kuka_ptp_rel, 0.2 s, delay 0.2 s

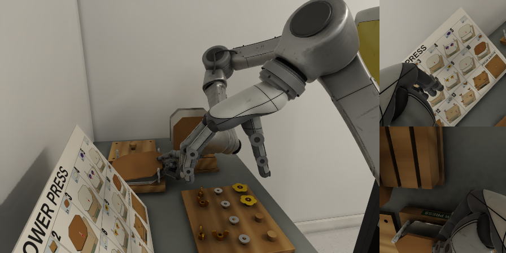R joints 73 35 -110 105 30 -86 -43, 658 -180 64, 85 -51 -13, -13 3 -99, 0, tips 17 43 134, 18 58 135, 7 48 68, -12 46 60. L joints 34 43 -26 144 37 -115 62, 519 218 257, 0 0 -100, -100 0 0, 104, tips 9 10 133, 25 -112 135, 6 -113 135, -11 -113 131. Torso joints 741. Base. Camera 599 571 454, -5 -94 -33, -100 5 2

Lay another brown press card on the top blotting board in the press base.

R: PTP_REL {A1 0.15, A2 0.05, A3 0.10, A4 0.21, A5 0.16, A6 -0.16, A7 -0.04}
R: SET_thumb({thumb_x 0.0, thumb_y -18.8, thumb_z 8.9})
R: SET_index({index_x -3.8, index_y 18.1, index_z 8.2})
